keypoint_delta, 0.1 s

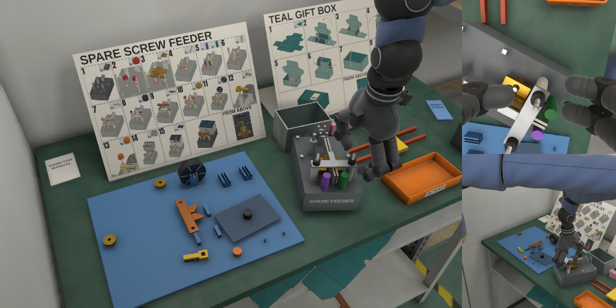R 268 608 629, -1 99 12, 43 11 -90, 48, tips 0 -36 159, 15 34 160, -15 34 160. Base. Camera 734, 0 69 73, 100 0 0

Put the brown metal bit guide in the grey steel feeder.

R500479501498499503502500495t500500500i500500500m500500500 B500500500
